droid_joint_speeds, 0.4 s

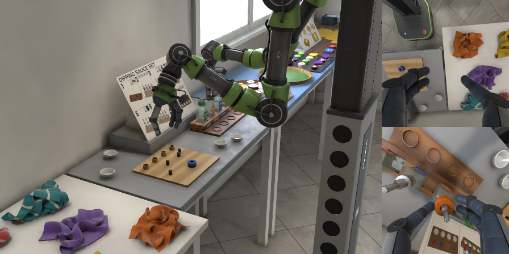R joints 10 21 69 -23 -65 -134, 619 -342 146, -7 9 -99, -63 77 11, 39, tips 0 -29 145, 12 27 146, -12 28 146. L joints 20 -4 129 -35 -100 -134, 388 399 313, 0 0 -100, 17 99 0, 59, tips 0 38 145, 12 -38 146, -12 -38 146. Torso joints 807. Base. Camera -435 1652 968, 46 -79 -40, -87 -50 -1

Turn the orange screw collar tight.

[0.06, -0.03, 0.04, 0.49, 0.16, -0.93, 0.69, 0.000, 0.000, 0.000, 0.000, 0.000, 0.000, 0.000, 0.000, 0.000, 0.00, 0.00, 0.00, 0.00, 0.00, 0.00, 0.53, 0.000, 0.000, 0.000, 0.000, 0.000, 0.000, 0.000, 0.000, 0.000, 0.000, 0.000, 0.000, 0.000]
